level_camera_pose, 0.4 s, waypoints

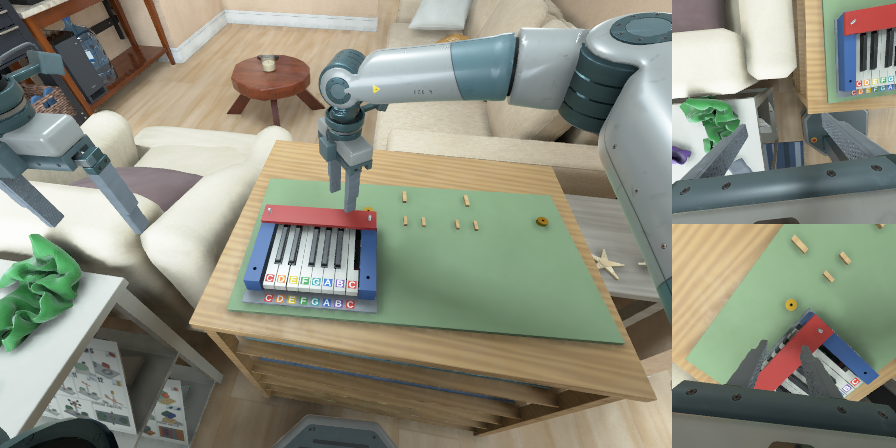R 15 481 479, 0 100 1, 47 1 -88, 57. L -364 350 298, 0 100 0, 100 0 -9, 128. Base. Camera 586, 0 77 64, 100 0 0
R504620370500600501547501412057 L409588325500600500600500491128 B500500500

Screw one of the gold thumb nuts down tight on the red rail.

R520631378499600500593501464057
